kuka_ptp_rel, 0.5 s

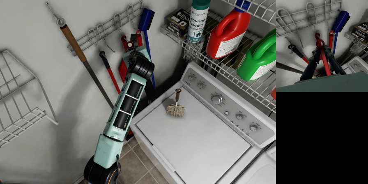R joints -32 29 -8 46 -139 -62 -53, 596 460 564, 35 76 -55, 94 -33 13, 18. Torso joints 446. Camera 317 -57 1177, 22 45 -86, 77 -62 -13

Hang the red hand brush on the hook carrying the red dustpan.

PTP_REL {A1 -0.15, A2 7.96, A3 -0.66, A4 -11.95, A5 -0.51, A6 -2.99, A7 3.62}
GRIP(1.5)
